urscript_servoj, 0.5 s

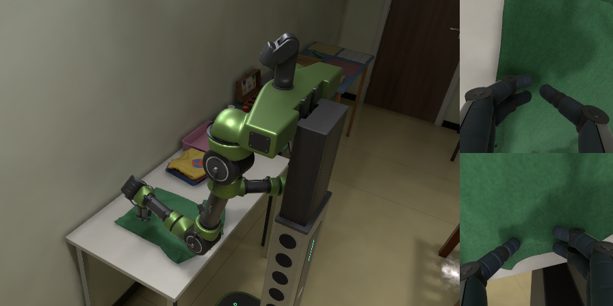R joints -44 -25 119 24 -62 140, 253 -2 18, 0 0 -100, -21 -98 0, 40, tips 0 -29 146, 12 28 147, -12 28 147. L joints -5 7 97 43 -90 111, 513 94 71, 0 -8 -100, 17 -98 8, 8, tips 0 12 143, 12 -13 145, -12 -13 145. Torso joints 649. Base. Camera -393 1144 1328, 38 -74 -55, -86 -50 8
servoj([-0.7605, -0.4414, 2.0803, 0.4252, -1.0746, 2.4460]) # right
rq_move(175) # right
set_thumb([0.000, -0.029, 0.146]) # right
set_index([0.012, 0.028, 0.147]) # right
set_middle([-0.012, 0.028, 0.147]) # right
servoj([-0.0933, 0.1151, 1.6982, 0.7488, -1.5776, 1.9333]) # left
rq_move(239) # left
set_thumb([0.000, 0.012, 0.143]) # left
set_index([0.012, -0.013, 0.145]) # left
set_middle([-0.012, -0.013, 0.145]) # left
set_torso([0.649])
set_base([0.000, 0.000, 0.0000])

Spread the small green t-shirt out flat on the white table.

servoj([-0.7587, -0.4405, 2.0736, 0.4269, -1.0726, 2.4440]) # right
rq_move(171) # right
set_thumb([0.000, -0.030, 0.145]) # right
set_index([0.012, 0.030, 0.147]) # right
set_middle([-0.012, 0.027, 0.147]) # right
servoj([-0.0733, -0.1088, 1.9295, 0.7956, -1.6148, 1.9363]) # left
rq_move(223) # left
set_thumb([0.000, 0.017, 0.146]) # left
set_index([0.012, -0.016, 0.147]) # left
set_middle([-0.012, -0.016, 0.147]) # left
